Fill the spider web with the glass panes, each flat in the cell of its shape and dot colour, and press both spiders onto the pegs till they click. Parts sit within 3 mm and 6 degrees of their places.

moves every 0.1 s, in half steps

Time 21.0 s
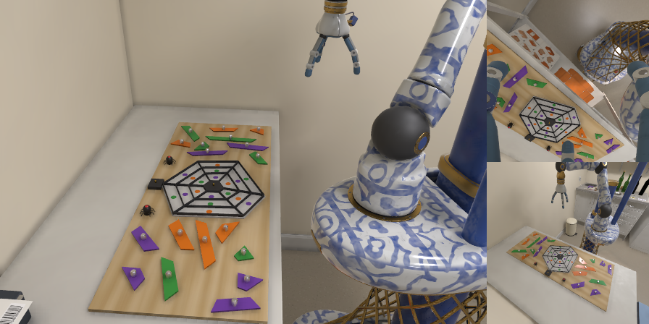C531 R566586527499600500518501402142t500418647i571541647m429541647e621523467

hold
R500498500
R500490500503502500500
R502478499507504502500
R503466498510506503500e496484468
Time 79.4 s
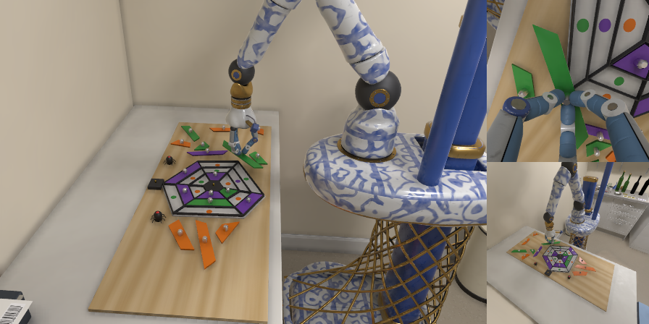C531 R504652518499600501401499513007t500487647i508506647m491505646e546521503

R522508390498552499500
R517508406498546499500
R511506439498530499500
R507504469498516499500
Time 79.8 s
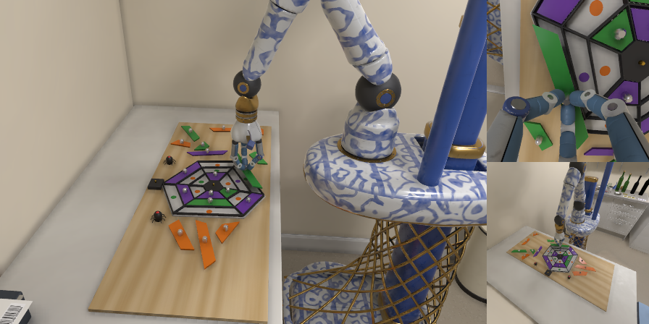C531 R508653501500600501409500541007t500487647i509506647m491505646e546520490

R503502487i491492494m507496495
Rt500508496i493493495m506497497
hold
R500498503499500502500
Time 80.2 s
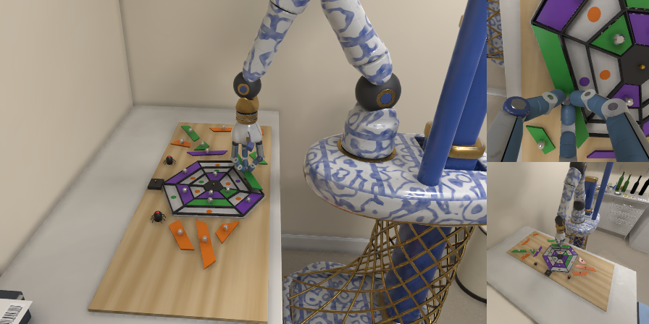C531 R508654500500600500409500542007t500487647i509506647m490506646e546520489

Ri492492495
R500500500
hold
R499508502493500497500
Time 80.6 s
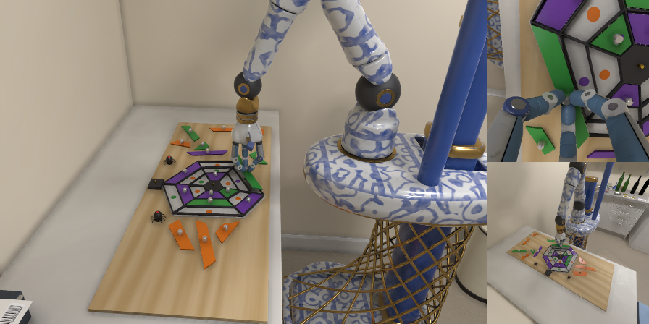C531 R508654500500600499409500542007t500487647i509506647m491506646e546520490

R499518502487502494500
R499522504488502496500
R499520502
R500516500
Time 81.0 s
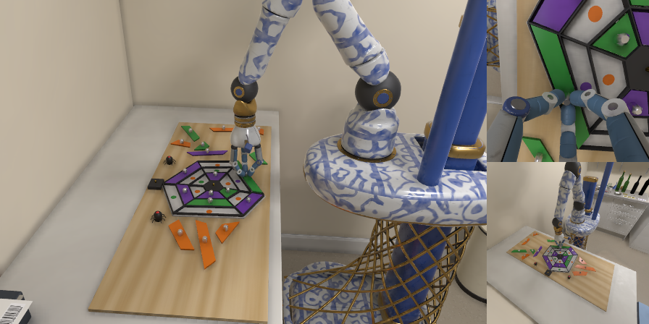C531 R508658500503600492410506543007t500487647i509506647m491506646e542523495

R500512500
R500506500
hold
hold
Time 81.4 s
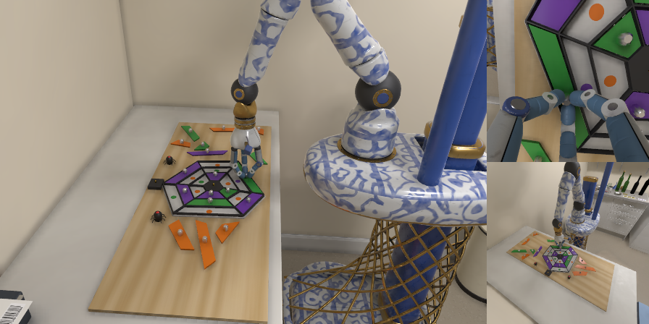C531 R508659500503600492410506543007t500487647i509506647m490506647e541524496

R501490498t499510495i490491493m508495495
R501480498t499511495i489490493m509495495
R501480498t499509496i491491494m507496496
R500484500t499508496i492492495m505497497
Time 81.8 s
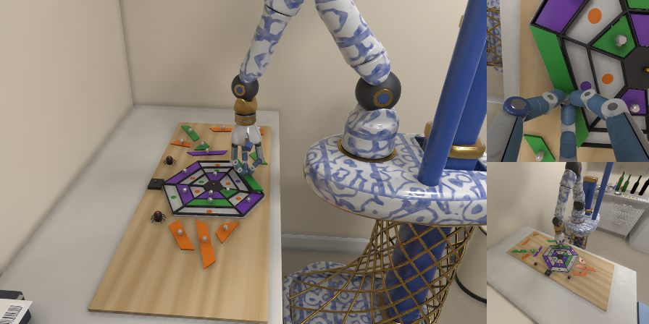C531 R508656500502600492410505543007t500487647i509506647m491506646e543522495

R499490502t499508496
Rt499508496
Rt499508496
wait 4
R502498501
